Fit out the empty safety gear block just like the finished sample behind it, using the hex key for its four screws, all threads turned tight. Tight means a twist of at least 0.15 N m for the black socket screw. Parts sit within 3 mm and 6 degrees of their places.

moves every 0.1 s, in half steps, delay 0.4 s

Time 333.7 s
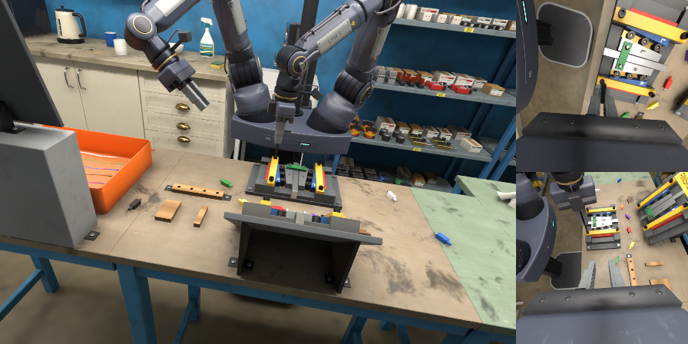C531 R471568445570570491487500401024e468487507 L523593454497600500481500402006e584489480

L504500502500612500500
L504500502500610500500
L504500502500594500500
L504500502500572500500
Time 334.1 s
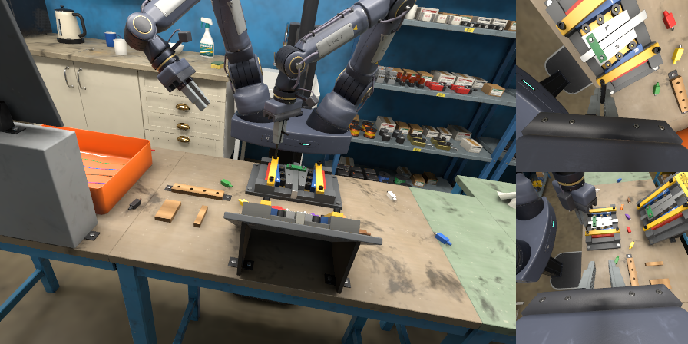C531 R471568445570570491487500401024e468487507 L523593454499600502421501439006e587492475

L504500502500552500500
L502500502500536500500
L502500502500528500500
L502500502500528500500
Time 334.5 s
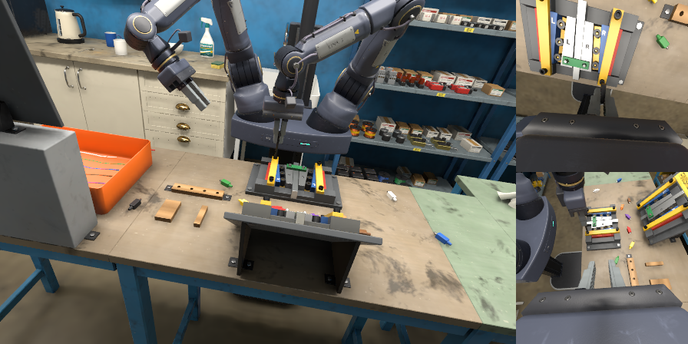C531 R471568445570570491487500401024e468486507 L523593454501600502401500514006e590496469

L502500502500528500500
L502500502500526498500
L502500502500522498500
L504500502500514500500
